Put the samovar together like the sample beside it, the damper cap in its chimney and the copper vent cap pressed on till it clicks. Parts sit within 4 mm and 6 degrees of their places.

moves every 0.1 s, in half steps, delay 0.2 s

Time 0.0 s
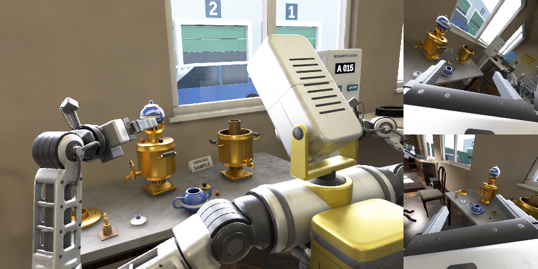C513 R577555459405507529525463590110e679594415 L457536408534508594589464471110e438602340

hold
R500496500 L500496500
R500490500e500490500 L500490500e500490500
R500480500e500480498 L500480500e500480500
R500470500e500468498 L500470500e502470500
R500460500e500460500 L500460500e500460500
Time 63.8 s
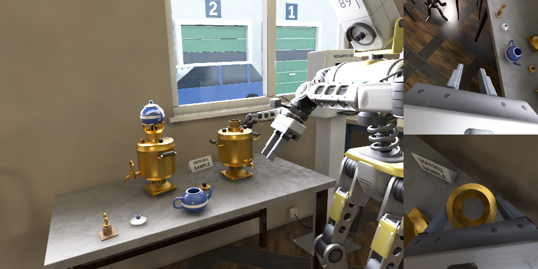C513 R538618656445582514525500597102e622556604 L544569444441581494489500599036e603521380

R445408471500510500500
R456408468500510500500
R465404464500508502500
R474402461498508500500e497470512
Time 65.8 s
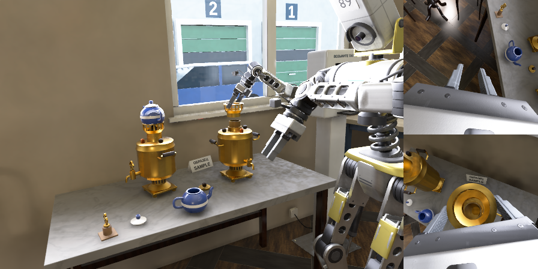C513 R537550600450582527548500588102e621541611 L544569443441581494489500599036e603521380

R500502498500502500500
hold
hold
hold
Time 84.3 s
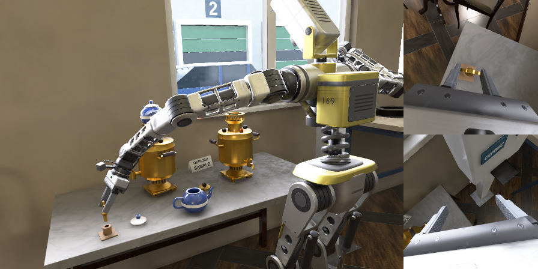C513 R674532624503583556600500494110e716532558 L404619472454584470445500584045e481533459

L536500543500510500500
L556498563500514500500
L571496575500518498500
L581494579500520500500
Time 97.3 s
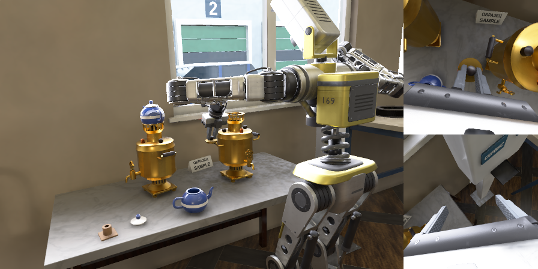C513 R674532624503583556600500494110e716532558 L508576564482591537590500544020e480518483

L547412529500496500500e517458553
L551420536500496500500e525458563
L558426544
L564438553500498500500
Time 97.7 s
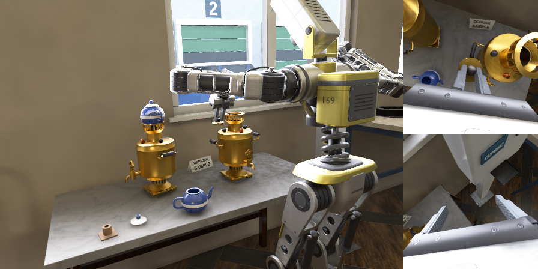C513 R674532624503583556600500494110e716532558 L518557570481591536588500547020e483508494

L567452560500496500500
L570474565
L570494565
L555512549
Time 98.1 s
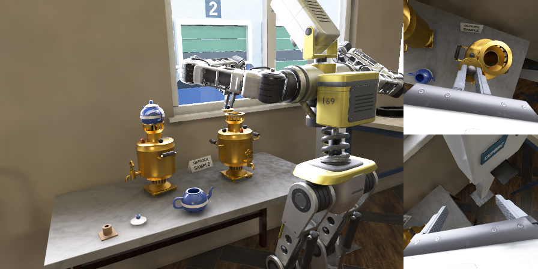C513 R674532624503583556600500494110e716532558 L533547583480591535588500548020e493502512

L536518532
L520516519
L512512509
L505508503
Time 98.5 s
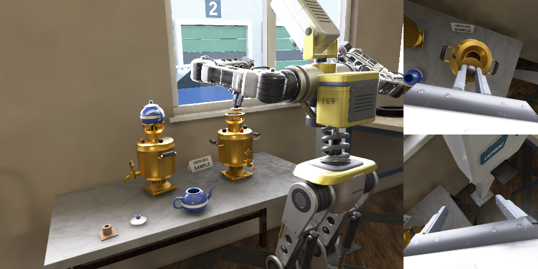C513 R674532624503583556600500494110e716532558 L542550591480591535588500548020e501503522

L502504500
hold
L500500500
hold
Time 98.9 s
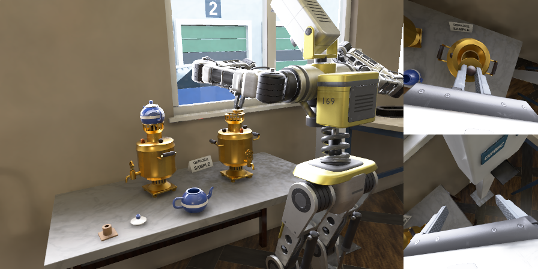C513 R674532624503583556600500494110e716532558 L542551592480591536588500548020e501503522

hold
L490502518
L481508533
L481520531
L487532520
L494542509e498516502
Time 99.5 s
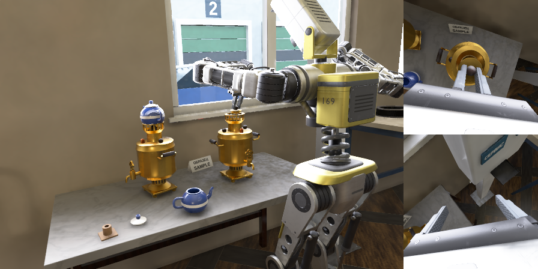C513 R674532624503583556600500494110e716532558 L539553597480591535588500548020e502505523

L499544504e496514499
L500538500
L500530498
L500522498
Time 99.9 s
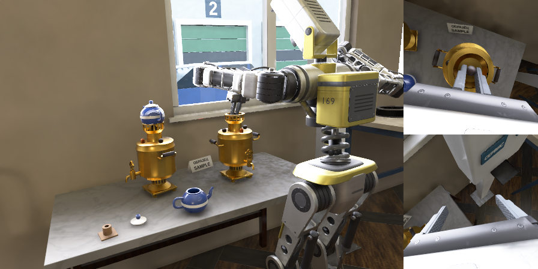C513 R674532624503583556600500494110e716532558 L539562598480591536588500548020e502508524

L500516500
L500508500
L500502500
hold
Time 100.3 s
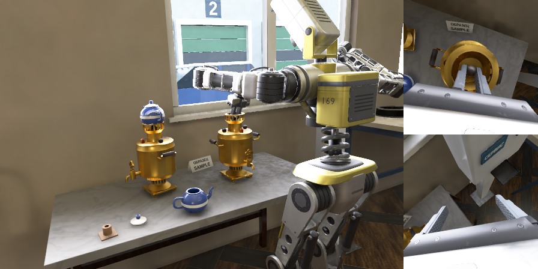C513 R674532624503583556600500494110e716532558 L539565598480591536588500548020e502510524

hold
L500502500500502500510
hold
L500502500
hold
L503484497
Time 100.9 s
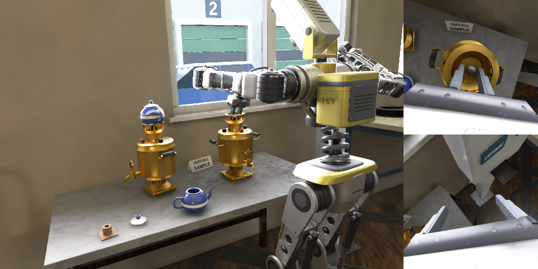C513 R674532624503583556600500494110e716532558 L539566598481591536588500547030e501510524

L506458491
L507436485
L508426481
L508436483
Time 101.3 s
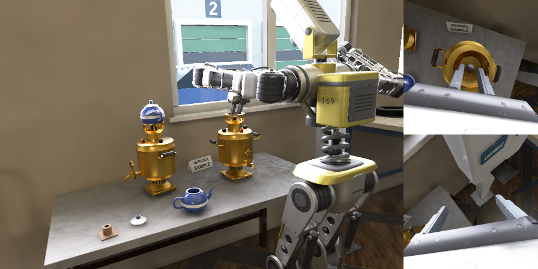C513 R674532624503583556600500494110e716532558 L540558596481591536588500548030e501507523

L506456489
L503476495
L500488498
L500494500
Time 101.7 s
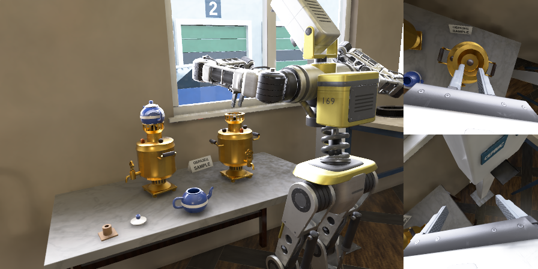C513 R674532624503583556600500494110e716532558 L541547593481591536588500548030e501502522

hold
hold
hold
L477504483496508499500
L452508465493518496500
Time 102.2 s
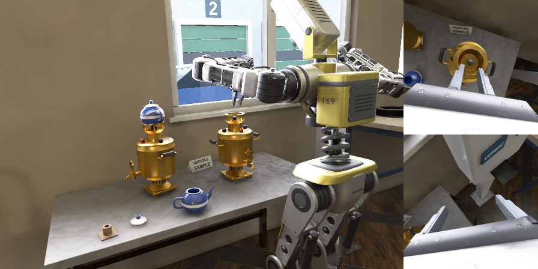C513 R674532624503583556600500494110e716532558 L541546593481591536588500548030e501501522

L434516448489528495500
L427524439485532495500
L429534433485534495500
L431542432484536497503
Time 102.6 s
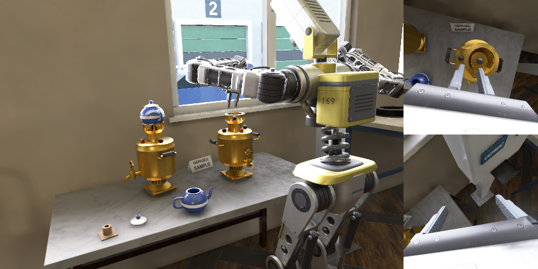C513 R674532624503583556600500494110e716532558 L530549585488594532594500533030e490505509

L433550432484536499500e463526424
L437554431484536499500e471522426
L439558431485536501500
L440560429485536501500
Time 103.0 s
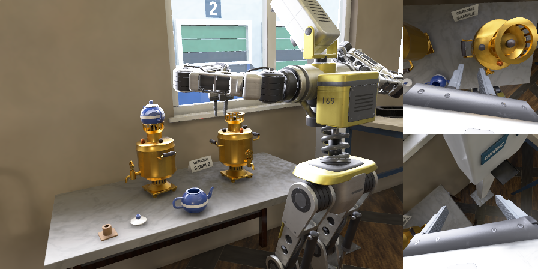C513 R674532624503583556600501494110e716532558 L516558570498597523600500508033e482511492

L442564430485534503500
L444566428485534503503
L444568428485536503500
L444570428487536505500
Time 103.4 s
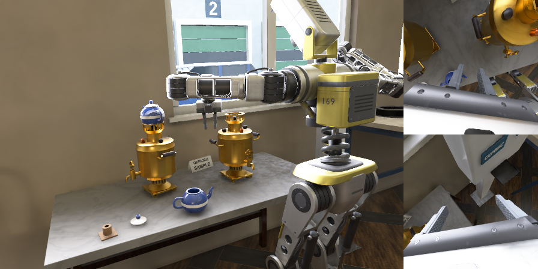C513 R674532624503583556600500494110e716532558 L503572554502599513598500482033e479517477

L446570431486536507500
L448570429486536507500
L448570429488536508500
L448572429488536508500
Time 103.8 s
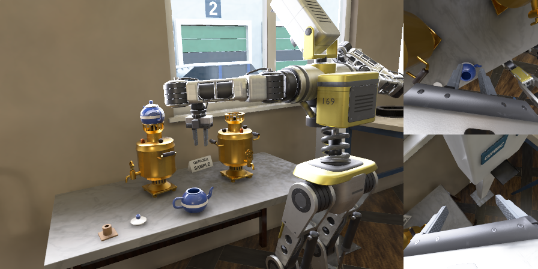C513 R674532624503583556600500494110e716532558 L492587539501600502590500456036e479521466

L448572429488536508500
L448570429490536510500
L448570429492536510500
L450568432492536510500e504498474
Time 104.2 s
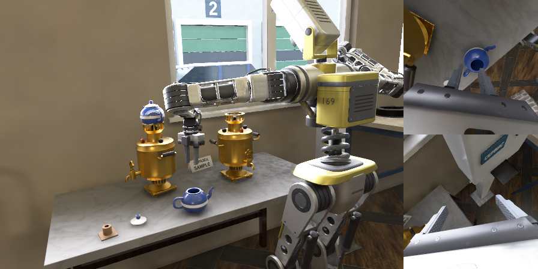C513 R674532624503583556600500494110e716532558 L481603523494600493575500433036e480524458

L454562439492532508500e504498480
L462550451494526509500
L475536464497518505500
L486520481499510504500
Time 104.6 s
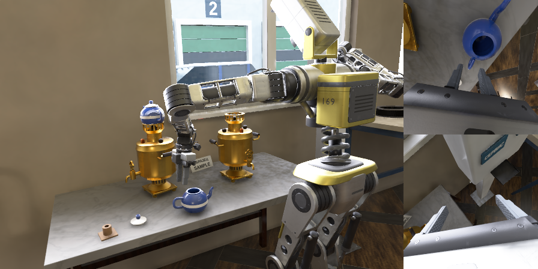C513 R674532624503583556600500494110e716532558 L470617509485598490556500417036e482524453

L492510490500504502500
L495506495500502502500
hold
hold
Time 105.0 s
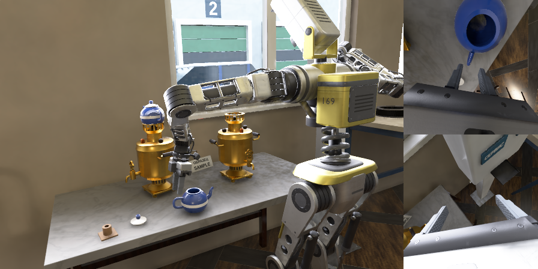C513 R674532624503583556600500494110e716532558 L467621504482598490549500413036e482525452

hold
hold
L496520501500506500500
L491540504500510500500
L491552504500508498500
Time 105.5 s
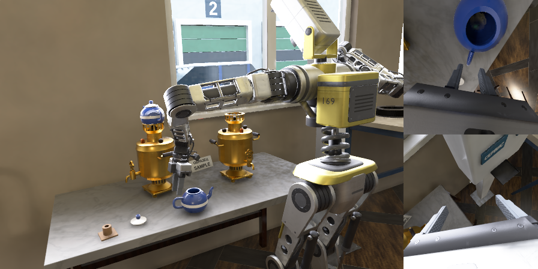C513 R674532624503583556600500494110e716532558 L467623504481598490548500412036e482525453

L493552503500506500500
L496548499
L498542500
L500530500
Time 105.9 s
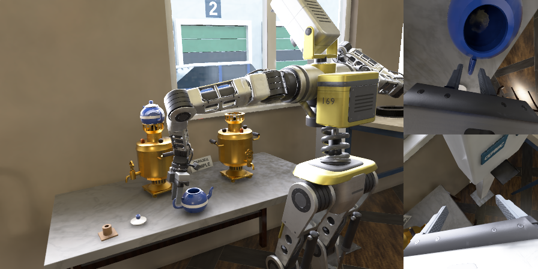C513 R674532624503583556600500494110e716532558 L465634505481598491544500410036e481529459

L500518500
L500508500
hold
hold
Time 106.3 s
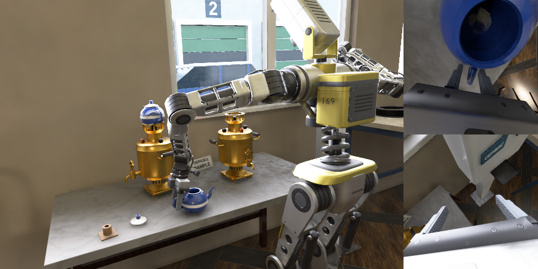C513 R674532624503583556600500494110e716532558 L465638505481598491544500410036e481532461

L500500500500500500464
hold
hold
hold
L500496500
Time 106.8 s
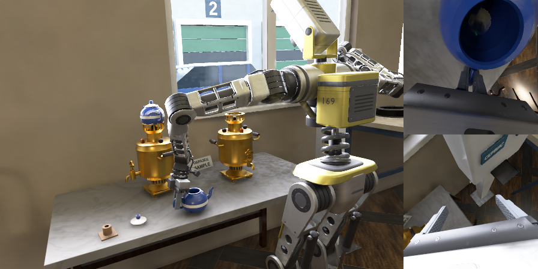C513 R674532624503583556600500494110e716532558 L465639505481598491544500410010e481532461

L500482500
L500464500
L500454500500500498500
L500452502
L502464502
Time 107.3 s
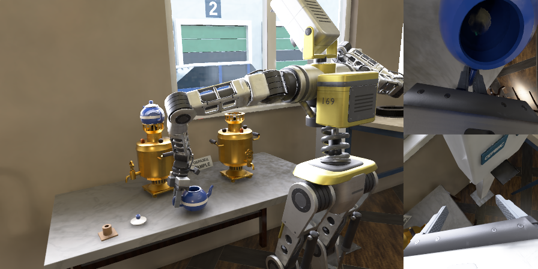C513 R674532624503583556600500494110e716532558 L465634505481598491544500410010e481529458

L502478500
L500490500
hold
hold
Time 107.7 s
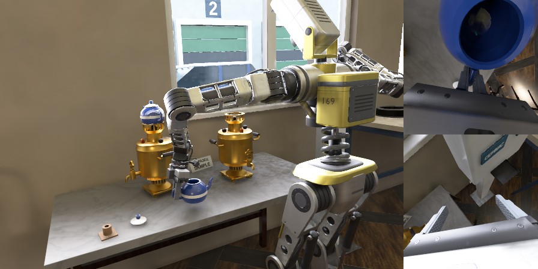C513 R674532624503583556600500494110e716532558 L465627505481598490544500410010e481527455

hold
L513480513500490498500
L529458527500480498500
L542438540502472498500
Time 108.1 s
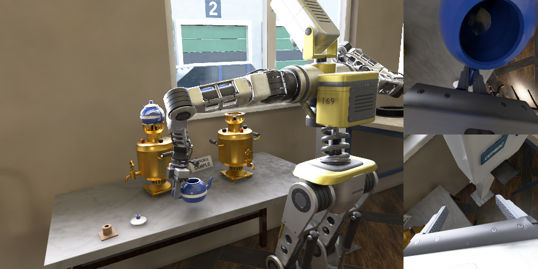C513 R674532624503583556600500494110e716532558 L466626506481598490546500411010e481527455

L549430546500466498500
L550426550500462498500
L548426550500462498500
L548428550500462498500e494484538
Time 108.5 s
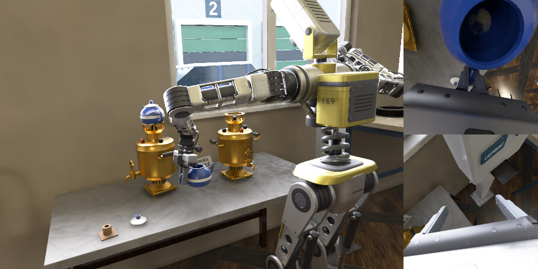C513 R674532624503583556600500494110e716532558 L475612515484598486566500425010e480525459

L547430549500462498500
L545432549500462498500
L545434547500462498500
L543438546500462500500
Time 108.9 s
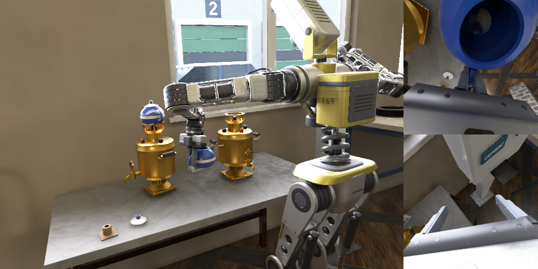C513 R674532624503583556600500494110e716532558 L485597526489598482585499447010e479522468

L541440548500462500500
L541440546500462498500
L541442546502464498500
L539444545502464498500
